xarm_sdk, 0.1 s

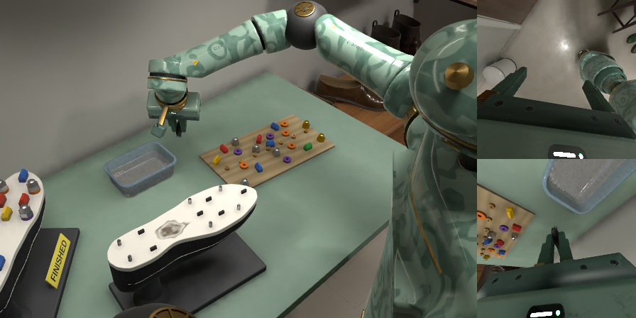R 610 -394 93, 9 -41 -91, 98 19 0, 11. L 202 579 301, 0 0 -100, 0 -100 0, 110. Base. Camera 273 466 787, 16 -74 -66, -97 -23 2
right.set_servo_cartesian([610.3, -393.7, 92.9, 179.7, 24.8, 101.0])
right.set_gripper_position(85)
left.set_servo_cartesian([202.0, 579.5, 300.6, -180.0, 0.1, 0.0])
left.set_gripper_position(850)
base.move(0.0, 0.0, 0.0)

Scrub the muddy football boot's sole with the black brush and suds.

right.set_servo_cartesian([636.9, -347.6, 97.8, 179.5, 29.4, 106.1])
right.set_gripper_position(0)
left.set_servo_cartesian([202.0, 579.6, 300.5, -180.0, 0.0, 0.0])
base.move(-0.1, -0.1, 0.0)
